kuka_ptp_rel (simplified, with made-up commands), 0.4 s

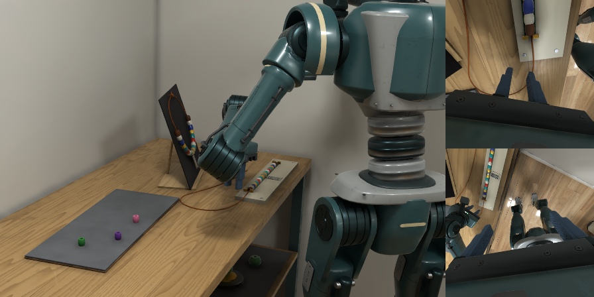R joints 97 4 -73 110 103 -104 108, 284 49 361, 0 0 -100, 0 -100 0, 110. L joints -17 38 -3 129 34 -107 149, 262 313 52, -4 5 -100, -83 -56 1, 28. Torso joints 495. Base. Camera -1216 732 601, 93 -24 -28, -24 -97 4

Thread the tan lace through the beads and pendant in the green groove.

L: PTP_REL {A1 -0.90, A2 1.77, A3 0.45, A4 0.23, A5 0.80, A6 0.47, A7 -3.16}
